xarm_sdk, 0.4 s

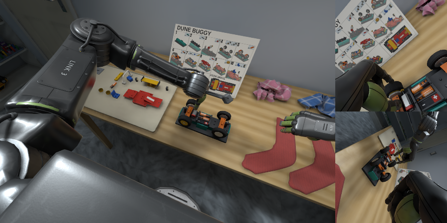R 475 -269 159, 43 17 -89, -7 99 16, 0, tips 21 44 80, 17 48 124, 6 43 75, -10 40 66, -22 39 60. L 516 52 117, 0 3 -100, -100 5 0, 24, tips 15 -19 125, 16 -73 129, 7 -44 71, -10 -42 62, -21 -39 57. Base. Head 22 55. Camera 90 25 624, 53 22 -82, 38 -93 0
right.set_servo_cartesian([474.9, -269.0, 159.4, 170.0, 25.5, 179.5])
right.set_gripper_position(0)
right.move_thumb(20.8, 44.5, 80.0)
right.move_index(17.2, 47.6, 124.5)
right.move_middle(5.7, 43.1, 74.6)
right.move_ring(-9.8, 40.3, 66.2)
right.move_little(-22.4, 39.0, 59.6)
left.set_servo_cartesian([516.1, 52.1, 116.9, 179.9, 1.9, -93.0])
left.set_gripper_position(217)
left.move_thumb(14.5, -18.9, 125.0)
left.move_index(15.6, -72.7, 129.0)
left.move_middle(6.6, -44.1, 71.2)
left.move_ring(-10.0, -41.6, 61.9)
left.move_little(-21.2, -38.6, 56.6)
base.move(0.0, 0.0, 0.0)
head.move(22.3, 54.7)

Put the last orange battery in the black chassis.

right.set_servo_cartesian([475.1, -268.6, 159.6, 170.1, 25.5, 179.5])
right.move_thumb(20.8, 44.6, 80.0)
right.move_index(17.1, 47.5, 124.7)
right.move_middle(5.9, 43.6, 74.9)
right.move_ring(-9.8, 40.3, 66.1)
right.move_little(-22.4, 39.0, 59.5)
left.set_servo_cartesian([521.0, 154.7, 119.0, 179.7, 5.9, -93.9])
left.set_gripper_position(337)
left.move_thumb(15.2, -10.7, 124.4)
left.move_index(15.4, -83.6, 126.0)
left.move_middle(6.6, -43.7, 74.1)
left.move_ring(-10.1, -41.1, 65.1)
left.move_little(-21.0, -39.1, 59.1)
base.move(0.1, 0.1, 0.0)
